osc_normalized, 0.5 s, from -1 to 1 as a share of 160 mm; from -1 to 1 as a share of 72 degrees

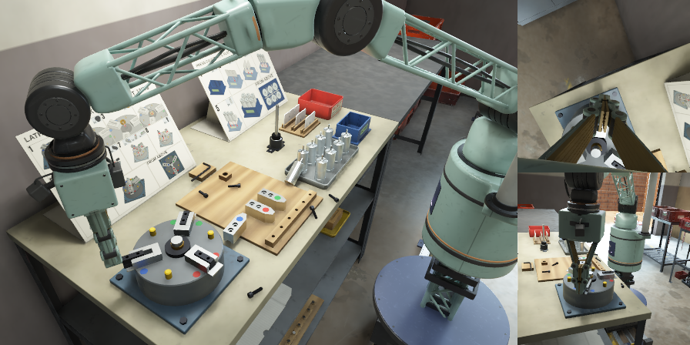R 628 872 121, 0 0 -100, 87 -49 0, 0. Base. Camera 94 1133 701, 45 -67 -58, -83 -56 1

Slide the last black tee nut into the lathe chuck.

[-0.050, -0.090, 0.000, 0.000, 0.000, 0.000, 1.00, 0.000, 0.000, 0.000]
